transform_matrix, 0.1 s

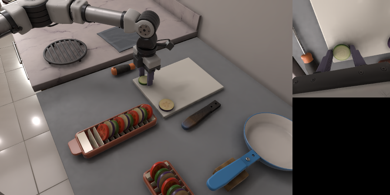R 762 -332 29, 1 0 -100, -37 -93 -1, 46. Base. Camera 258 -687 593, 55 38 -74, 60 -80 3
matrix: 0.931 -0.366 0.011 0.762 -0.366 -0.931 0.002 -0.332 0.009 -0.006 -1.000 0.029; gripper: 0.046
base: 0.000 0.000 0.000

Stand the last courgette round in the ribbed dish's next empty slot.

matrix: 0.931 -0.366 0.014 0.762 -0.366 -0.931 0.000 -0.332 0.013 -0.005 -1.000 0.032; gripper: 0.044
